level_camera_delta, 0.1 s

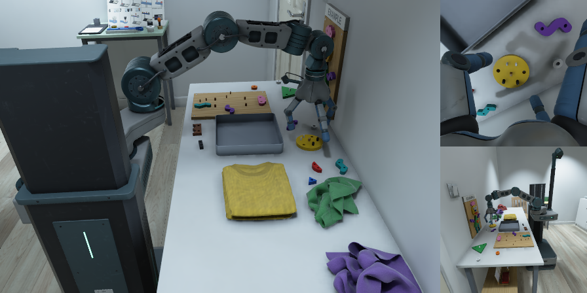R 274 570 1026, -1 100 0, 98 1 20, 100, tips 0 -60 157, 124 0 138, 0 59 157, -124 0 138. Base. Camera 644, -2 54 84, 100 3 0

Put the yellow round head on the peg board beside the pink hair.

R505520489500506499501t500499500i500500500m500501500r500500500 B500500500
